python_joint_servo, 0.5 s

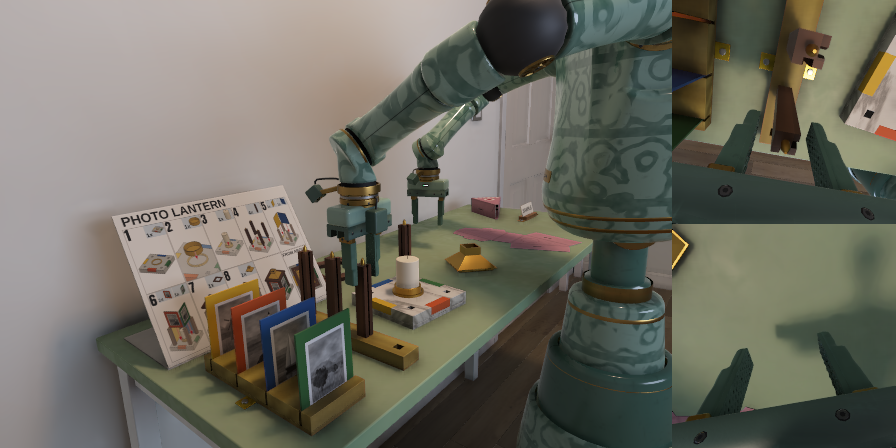R joints 77 56 -113 97 91 -64 -10, 400 -326 86, 1 1 -100, 97 -23 0, 62. L joints 82 45 -108 84 106 -75 32, 483 295 138, 0 -1 -100, -49 -87 1, 45. Torso joints 450. Base. Camera 347 1007 394, 24 -94 -23, -97 -23 -5
right.servo_j([1.339, 0.972, -1.980, 1.701, 1.592, -1.122, -0.179])
right.gripper.move(0.062)
left.servo_j([1.426, 0.794, -1.879, 1.466, 1.847, -1.305, 0.560])
left.gripper.move(0.045)
torso.move(0.450)
base.move(0.000, 0.000, 0.000)

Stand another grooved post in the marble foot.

left.servo_j([1.424, 0.792, -1.879, 1.463, 1.847, -1.304, 0.558])
left.gripper.move(0.000)
